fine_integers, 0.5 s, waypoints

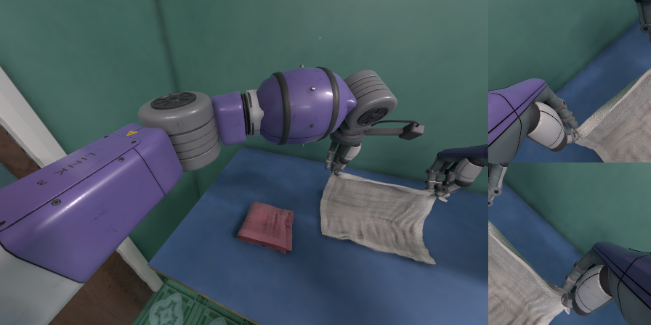R 579 -348 928, -7 -1 -100, 99 8 -7, 0, tips 14 41 123, 21 56 125, 4 55 125, -12 51 122. L 605 -140 927, -6 2 -100, -95 30 7, 0, tips 16 -43 123, 21 -56 126, 4 -53 124, -12 -50 122. Base. Head 14 36. Camera 203 22 1201, 79 20 -58, 25 -97 0
57881,-34790,92836,-20958,-22783,753,0,1396,4084,12296,2118,5588,12498,391,5526,12516,-1240,5063,12188,60487,-13992,92722,18388,-24972,-805,0,1554,-4261,12302,2109,-5611,12582,445,-5326,12379,-1228,-4964,12179,0,0,0,2504,6208

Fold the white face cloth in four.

58656,-35029,91574,-20959,-22779,756,0,1638,5130,11901,2048,4810,12207,412,5213,12380,-1241,5102,12190,61020,-14096,91437,18391,-24967,-803,0,1618,-5211,11990,2043,-4670,12262,451,-5215,12359,-1228,-5026,12178,-14,0,0,2533,6197
